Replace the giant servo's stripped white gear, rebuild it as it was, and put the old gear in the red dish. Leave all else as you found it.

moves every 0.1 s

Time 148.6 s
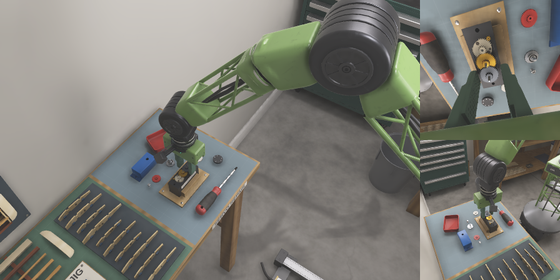C552 R482742408500600500418500557033e559599374

hold
R500499500500500500467
R500500500
hold
hold
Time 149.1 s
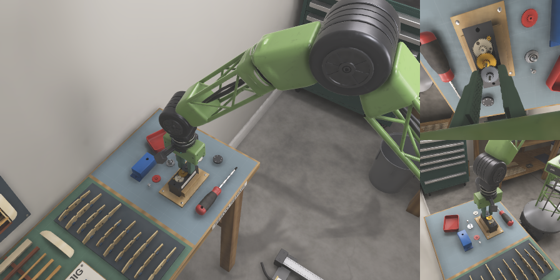C552 R482741408500600500418500557025e559599374

hold
hold
hold
hold
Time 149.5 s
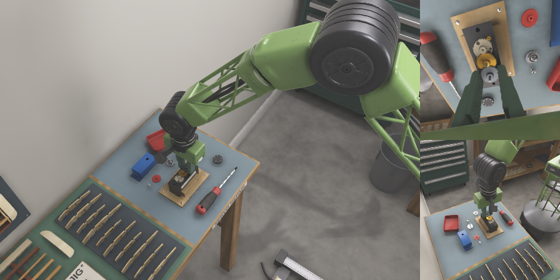C552 R482741408500600500418500557024e559599374

R500492500
R500484500
R503480502
R507484504
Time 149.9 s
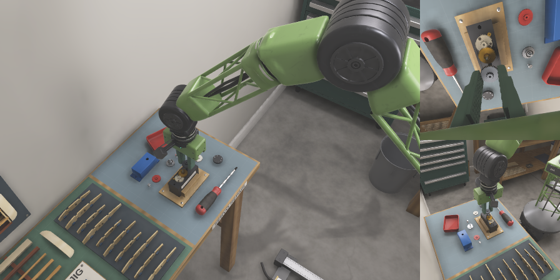C552 R483735409500600500418500557024e562596373

R518490510
R527498515
R529508518
R526517516
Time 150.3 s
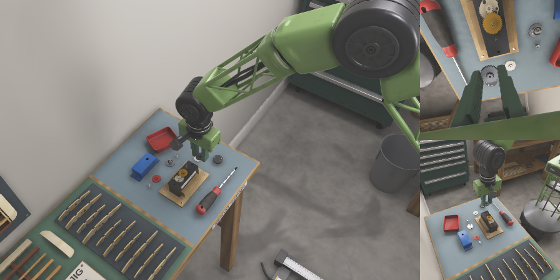C552 R492735414500600500418500557024e567592377

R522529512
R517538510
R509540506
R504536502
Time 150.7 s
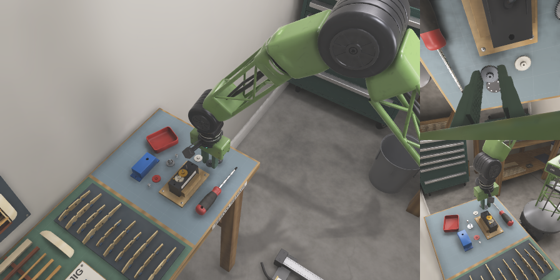C552 R500752418500600500418500557024e565598383

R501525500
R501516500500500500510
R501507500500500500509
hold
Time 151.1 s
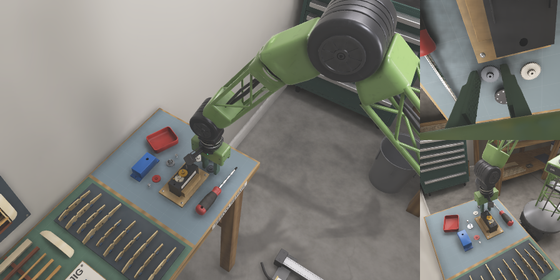C552 R500758418500600500418500557032e561602385

hold
hold
hold
R500492500
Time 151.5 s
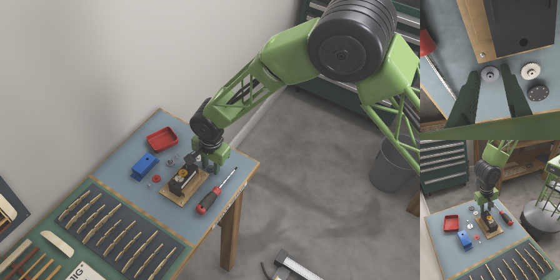C552 R500757418500600500418500557033e561602385

R499481500
R496465498
R492455495
R487456490
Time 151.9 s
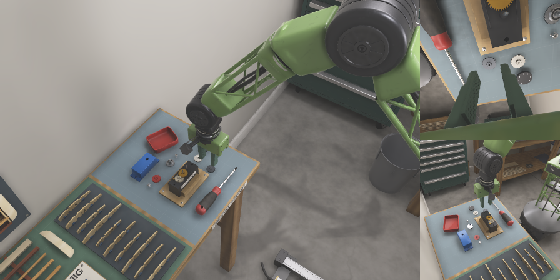C552 R498741417500600500418500557033e566595381

R481464487
R473479482
R469490478
R469498478
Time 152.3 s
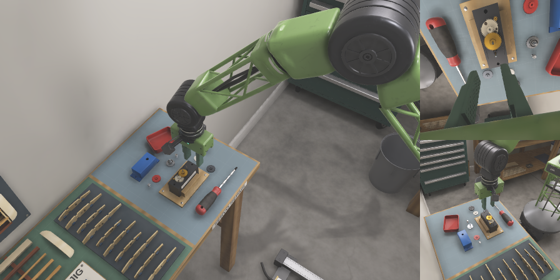C552 R486733409500600500418500557033e565593374

R473502482
R483511488
R491520495
R497521499
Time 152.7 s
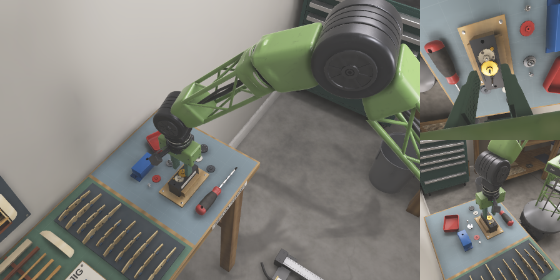C552 R479739404500600500418500557033e559598371

R500517500
R501510500
hold
hold
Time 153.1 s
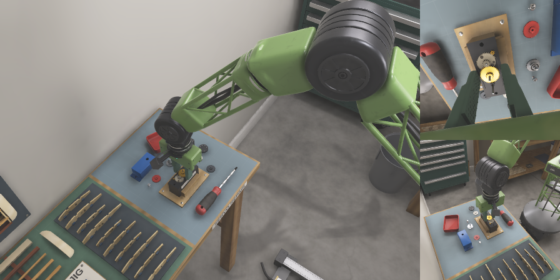C552 R479743404500600500418500557033e557600372

R500500500500500500467
hold
hold
hold
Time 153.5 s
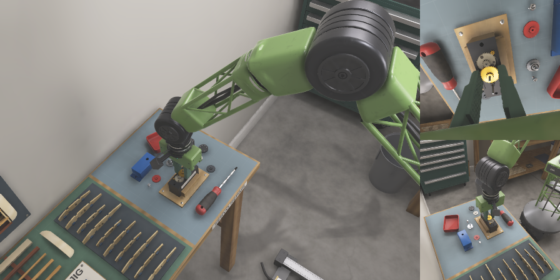C552 R479743404500600500418500557025e557600372

hold
hold
hold
hold
R500491500
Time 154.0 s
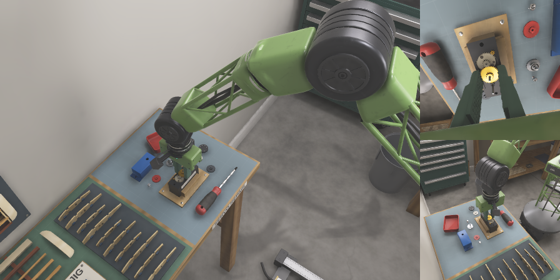C552 R479743404500600500418500557024e557600372

R499483500
R498479501
R494482504
R485488511
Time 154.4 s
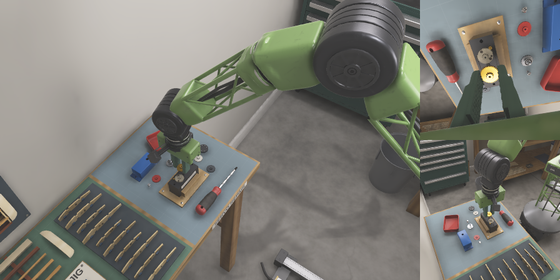C552 R478735405500600500418500557024e560597371

R477496517
R474509519
R475518518
R478529516
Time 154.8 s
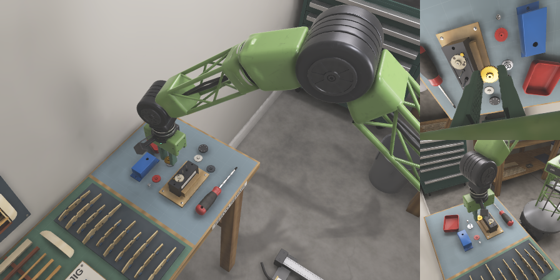C552 R468737413501600500418501557024e553606376

R482538513
R489540507
R495536503
R499526501
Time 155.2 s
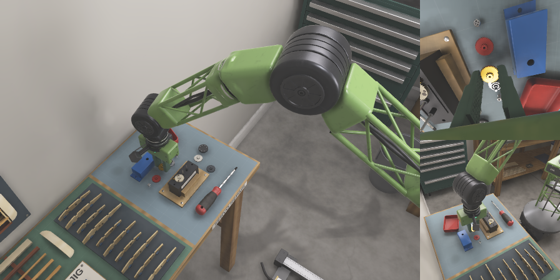C552 R463753416500600500418501557024e545618380

R500516500500500501510
R500506499500500500509
R500502500
hold
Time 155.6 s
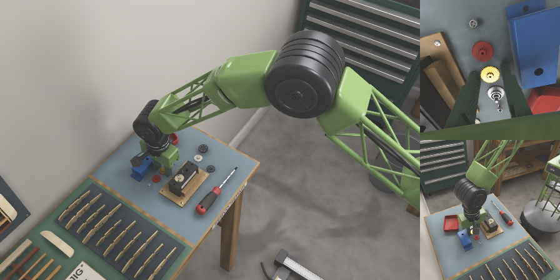C552 R463758416500600500418500557033e544620381

hold
hold
R500493500
R500483499
R502470498
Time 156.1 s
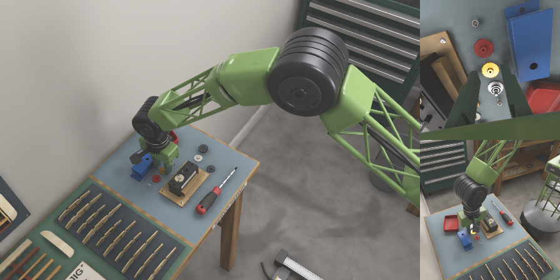C552 R463753416500600500418500557033e545618380

R505463495500500500482
R511460489
R515463482
R519472478500500500500
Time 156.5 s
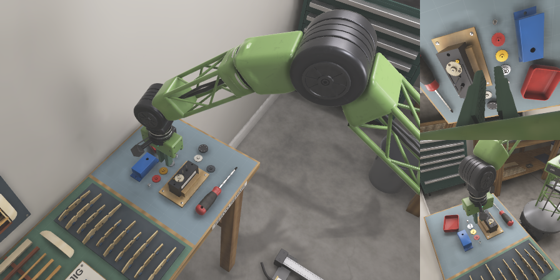C552 R468736410500600500418500557015e553606375

R521483477
R521494478
R518503480
R511513487
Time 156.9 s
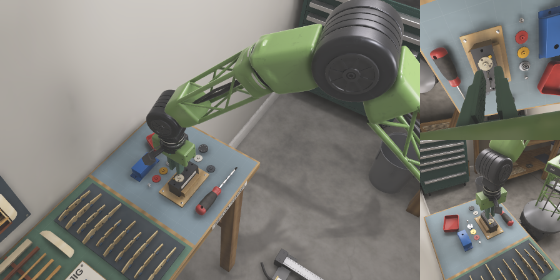C552 R476735401500600500418500557015e558597369

R505521495
R501521499
R500516500
R500508500
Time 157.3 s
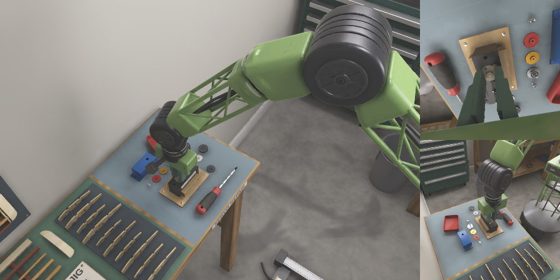C552 R477743401500600500418500557015e556600370

R500503500
hold
R500500500500500500485
hold
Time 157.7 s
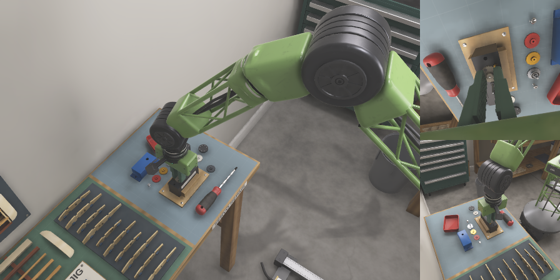C552 R477743401500600500418500557009e555601370

hold
hold
hold
hold
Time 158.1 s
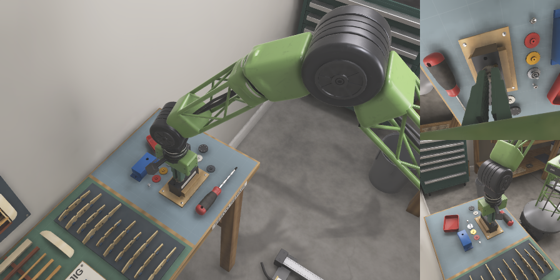C552 R477743401500600500418500557007e555601370

hold
hold
R500491500
R500482500
R499477502
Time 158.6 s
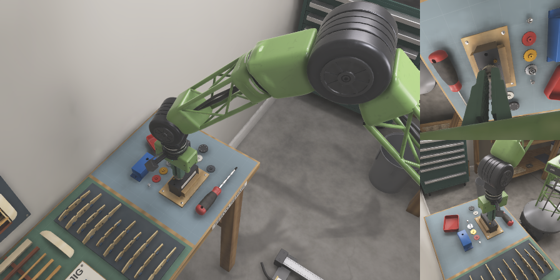C552 R477738401500600500418500557007e557599369

R498479506
R494486516
R489494527
R484504538
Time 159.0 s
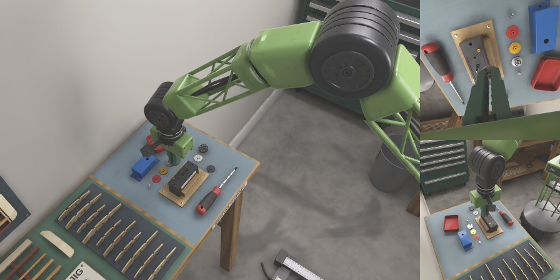C552 R473733409500600500418500557007e558599372

R482510546
R480515549
R481518548
R481519547
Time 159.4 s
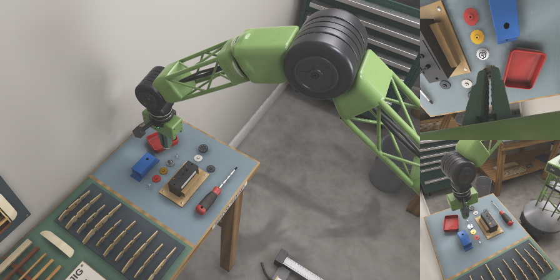C552 R465740430501600499418501557007e552612385

R482519545
R486516535
R491513524
R495511512
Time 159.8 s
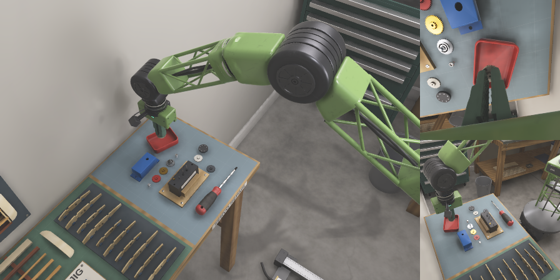C552 R460746444500600500418500557007e548625395

R498514504
R499508500
hold
R500500499
hold
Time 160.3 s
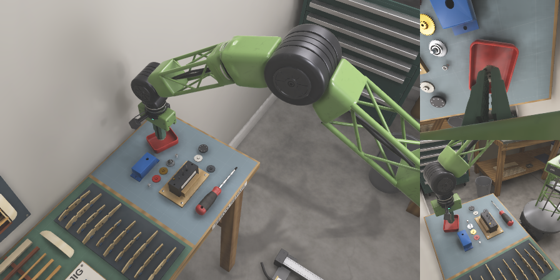C552 R459749444500600500418500557007e546627396

hold
hold
R500508500
R500516500
R500518500
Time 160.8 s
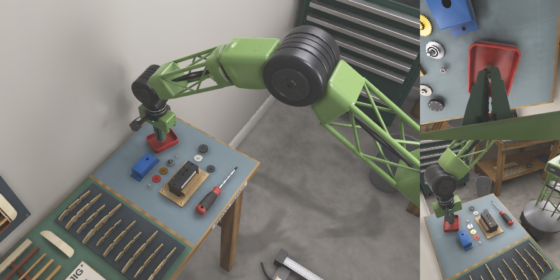C552 R459751444500600500418500557007e546629396

R501513500500500500511
R500507500
hold
hold
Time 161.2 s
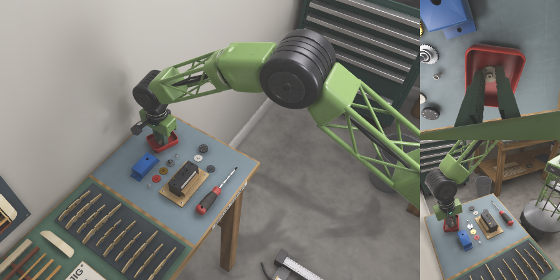C552 R459756444500600500418500557018e545631397

hold
hold
R501492500
R501485500
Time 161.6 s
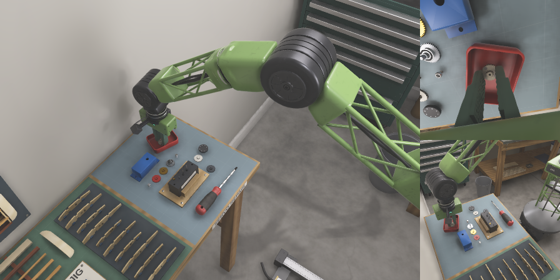C552 R460754444500600500418500557018e545630396

R505480498
R510481494
R521486489
R530493484
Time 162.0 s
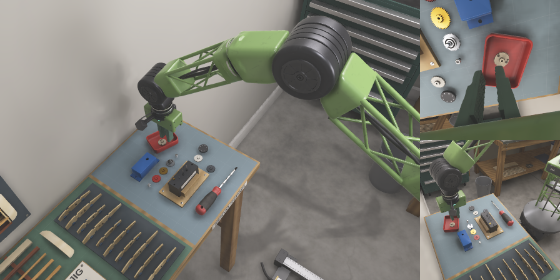C552 R466747441500600500418500557018e549622394

R538498480
R542499477
R542499478
R538500480
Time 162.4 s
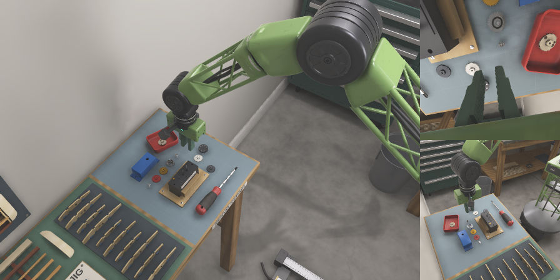C552 R484747431500600500418500557018e558608389

R527502486
R516504492
R506509497
R502511499
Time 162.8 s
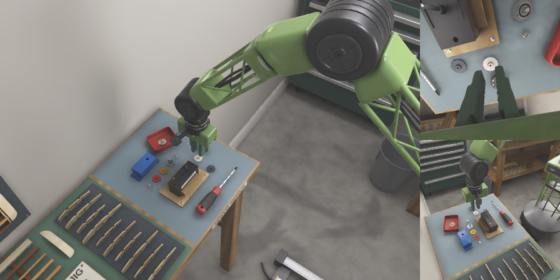C552 R490750428500600500418500557018e561604388

R500508500
hold
hold
hold
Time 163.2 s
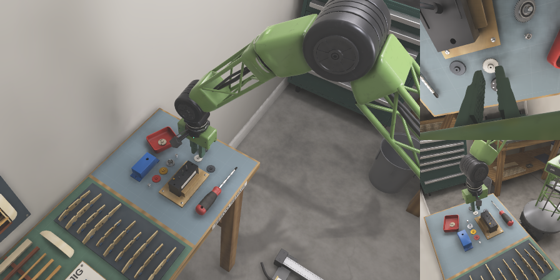C552 R490751428500600500418500557018e560605388

R499507500
R499513501
R499516501
R500513500
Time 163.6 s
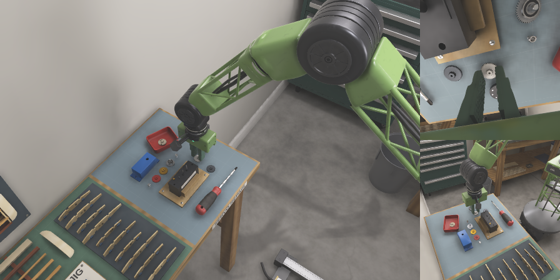C552 R490756428500600500418500557018e558608389

R500508500
hold
hold
R500500500500500500482
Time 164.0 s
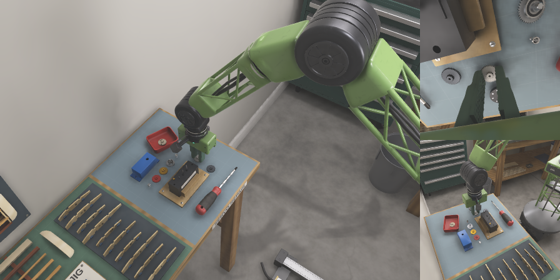C552 R490757429500600500418500557018e558609390

hold
hold
hold
hold
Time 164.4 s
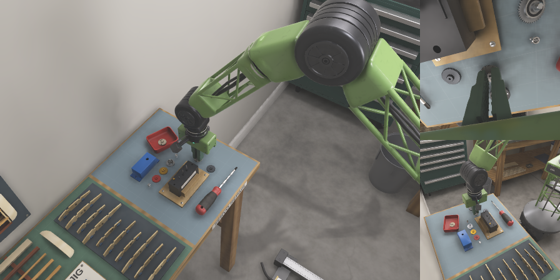C552 R490757428500600500418500557007e558609390

hold
hold
hold
R500493500
R499484499
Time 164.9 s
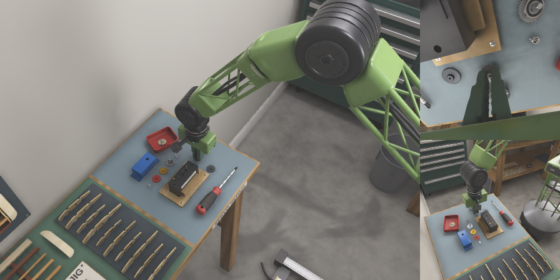C552 R490756429500600500418500557007e558608390

R498470496
R497461492
R494459486
R491463480
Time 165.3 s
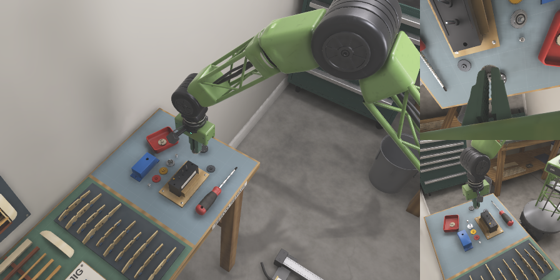C552 R488741425500600500418500557007e563600384

R488474475
R487484471
R483494465
R482499461
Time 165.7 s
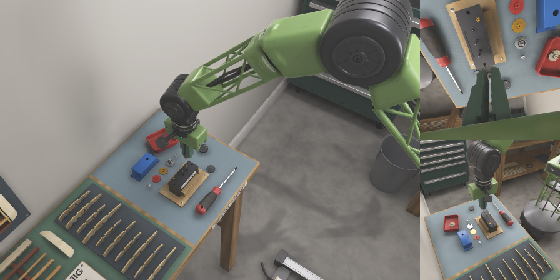C552 R482733412500600500418500557007e563595375

R484502466
R488504475
R494509487
R497514494
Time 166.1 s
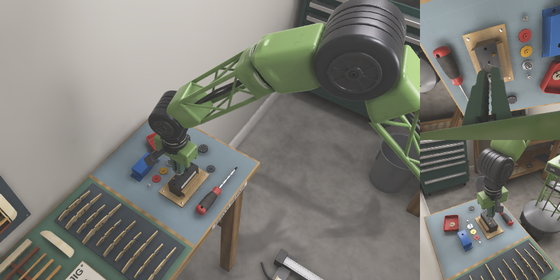C552 R477735401500600500418500557007e559597369

R499514499
R500511500
hold
hold
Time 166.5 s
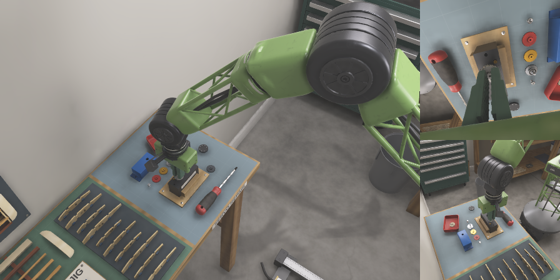C552 R477740401500600500418500557007e557599369

R500500500
hold
R500501500
R500503500
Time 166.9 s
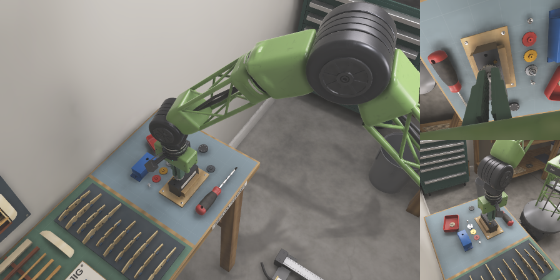C552 R477740401500600500418500557007e557599369

R500507500
R500509500
R500509500
hold
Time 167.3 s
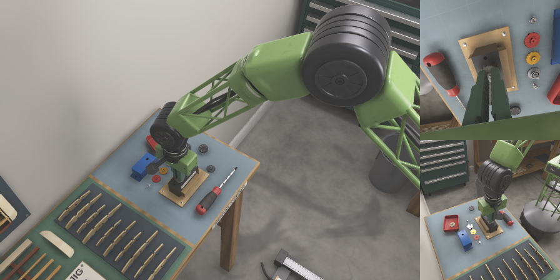C552 R477743401500600500418500557006e555601370

hold
hold
R500500500500500500510
R500500500500500500508
hold
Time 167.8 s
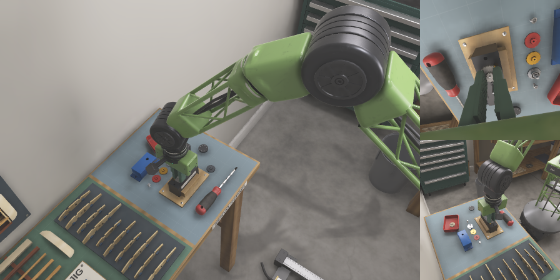C552 R477743401500600500418500557015e555601370

R500499500
R500491500
R499483501
R496478504
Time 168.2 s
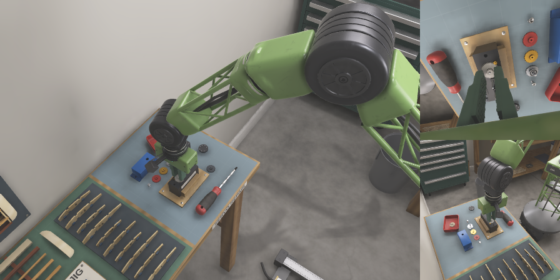C552 R477739401500600500418500557015e557599369

R491480510500500500519
R484488519
R478498525
R477512525
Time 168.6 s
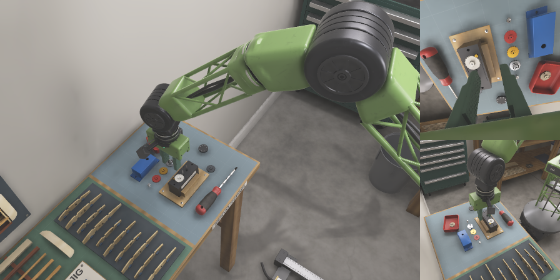C552 R470734408500600500418500557034e556602373

R480522521
R485530517
R488533513
R493528507501500501500
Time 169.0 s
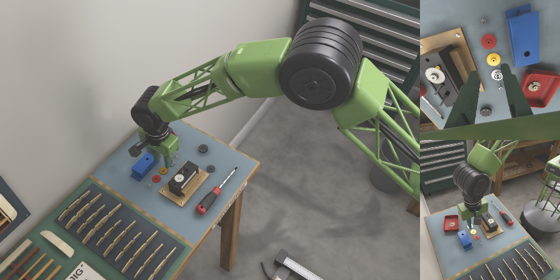C552 R463746416500600500418501557034e548614379

R498520502
R500509500
R500504500
hold
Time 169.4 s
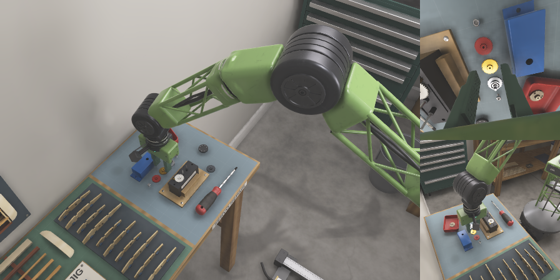C552 R463751416500600500418500557034e546617380

hold
R500505500
R499512500
R499515501
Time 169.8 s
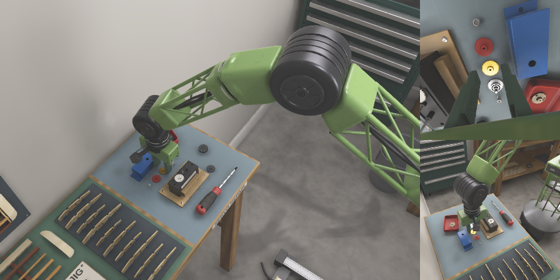C552 R463754416500600500418500557034e545618380

R500512500
R501507500
R500503500
hold
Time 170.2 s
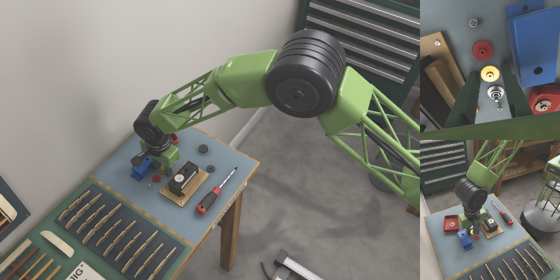C552 R463757417500600500418499557034e544620381

R500500500500500500466
hold
hold
hold
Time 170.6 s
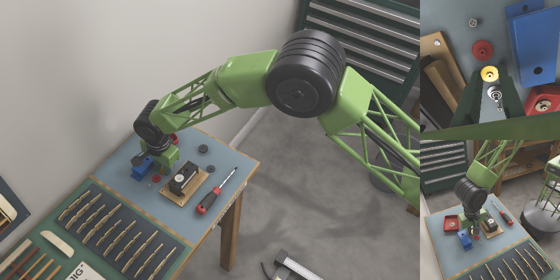C552 R463757417500600500418500557025e544620381

hold
hold
hold
hold
R500493500
